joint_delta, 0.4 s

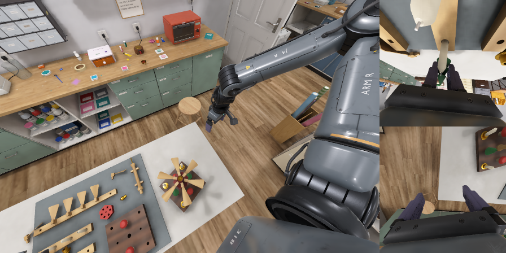R joints -30 128 9 126 -50 12 143, 370 -385 297, 0 0 -100, 0 100 0, 94. L joints 26 21 19 49 17 -47 20, 561 674 64, 31 53 -79, -86 51 0, 25. Torso joints 584. Base. Camera 208 -47 861, 37 -35 -86, -69 -72 0

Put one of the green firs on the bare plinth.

R501499499501499500499500 L465507502653526374467475 B500500500
